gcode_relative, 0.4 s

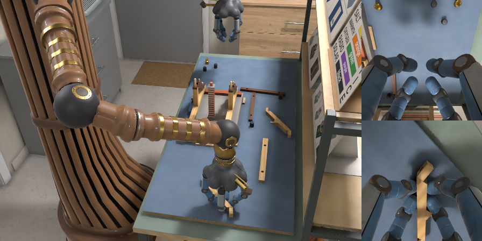R 642 -447 32, 0 0 -100, -100 1 0, 23, tips 0 -22 178, 21 2 177, 2 21 178, -20 -2 178. L 542 342 221, 0 0 -100, -71 70 0, 27, tips 0 24 179, 24 0 179, 0 -23 179, -23 0 179. Base. Camera 758 -1334 1052, -21 76 -61, 97 22 -5

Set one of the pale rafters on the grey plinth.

T1 G91 G1 X-0.2 Y0.7 Z12.0 A0.0 B0.0 C0.0 S7.9
T1 M100 (index) 0.5 -1.0 0.3
T1 M100 (middle) -1.4 0.6 0.1
T1 M100 (ring) 0.1 1.0 -0.2
T2 G91 G1 X2.5 Y-11.4 Z3.0 A-0.7 B-0.5 C-2.5 S37.8
T2 M100 (thumb) 0.0 5.8 -0.5
T2 M100 (index) 5.7 0.0 -0.3
T2 M100 (middle) 0.0 -6.6 -0.2
T2 M100 (ring) -6.7 0.0 -0.4
